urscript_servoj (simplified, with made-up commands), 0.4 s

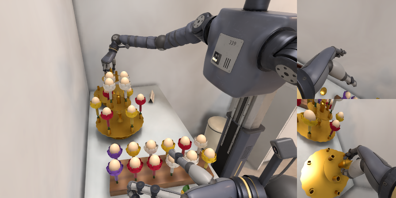R joints 32 60 -13 51 92 -80 -75, 507 -580 229, 0 1 -100, 71 71 0, 30, tips 14 24 125, 24 69 125, 6 69 125, -10 40 66, -21 39 59. L joints -40 62 24 124 51 -1 90, 479 322 407, 54 -83 -16, -84 -53 -10, 96, tips 15 12 123, 21 -106 124, 4 -106 125, -13 -107 122, -28 -104 102. Torso joints 824. Base. Camera 554 507 691, -24 -81 -53, -96 26 3
right: servoj([0.5632, 1.0501, -0.2300, 0.8927, 1.6136, -1.3985, -1.3104])
right: rq_move(175)
right: set_thumb([0.014, 0.024, 0.125])
right: set_index([0.024, 0.069, 0.125])
right: set_middle([0.006, 0.069, 0.125])
right: set_ring([-0.010, 0.040, 0.066])
right: set_little([-0.021, 0.039, 0.059])
left: servoj([-0.6945, 1.0791, 0.4162, 2.1725, 0.8957, -0.0117, 1.5727])
left: rq_move(0)
left: set_thumb([0.015, 0.012, 0.123])
left: set_index([0.021, -0.106, 0.124])
left: set_middle([0.004, -0.106, 0.125])
left: set_ring([-0.013, -0.107, 0.122])
left: set_little([-0.028, -0.104, 0.102])
set_torso([0.824])
set_base([0.000, 0.000, 0.0000])

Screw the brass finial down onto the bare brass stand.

right: servoj([0.9603, 0.9180, -0.4172, 0.4469, 1.4621, -1.6954, -1.8469])
right: set_index([0.024, 0.068, 0.125])
right: set_middle([0.006, 0.068, 0.125])
right: set_ring([-0.010, 0.041, 0.065])
right: set_little([-0.021, 0.039, 0.060])
left: servoj([-0.6991, 1.0763, 0.4211, 2.1772, 0.8949, -0.0128, 1.5718])
set_base([0.000, 0.000, 0.0001])
